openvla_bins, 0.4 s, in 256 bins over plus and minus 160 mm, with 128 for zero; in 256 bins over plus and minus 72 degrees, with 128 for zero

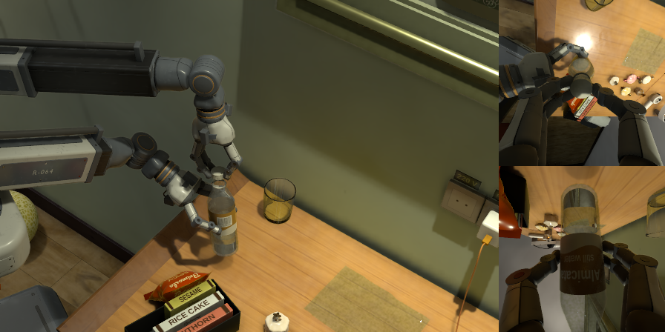R -61 121 1831, 77 63 11, 39 -59 71, 52, tips 0 -36 145, 12 34 146, -12 33 146. L -68 11 1744, 7 78 62, 89 23 -39, 23, tips 0 21 145, 12 -20 146, -12 -18 146. Camera 1537, 6 -70 -71

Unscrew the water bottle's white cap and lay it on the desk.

132 131 125 128 126 127 76 128 128 128 128 128 128 128 128 128 128 119 121 128 128 128 15 128 128 128 128 128 128 128 128 128
